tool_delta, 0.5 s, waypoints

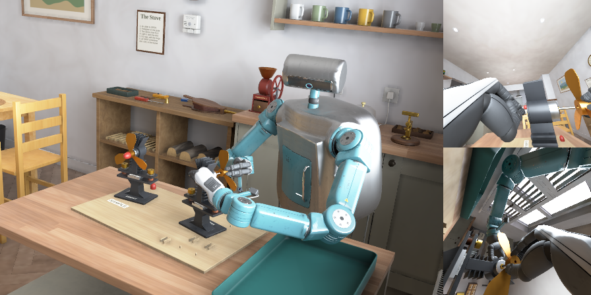R 54 525 1458, -73 -3 -68, 62 -46 -64, 16, tips 15 29 124, 20 59 125, 4 61 125. L -36 521 1362, -37 38 85, 65 76 -6, 0, tips 21 -44 80, 18 -47 124, 6 -43 74. Base. Camera 707, 2 29 96, 100 -7 0

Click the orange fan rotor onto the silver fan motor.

R500502509501502498485t500519494i500489496m501492497 L504502501501500499500t500500500i500500500m500500500 B500500500
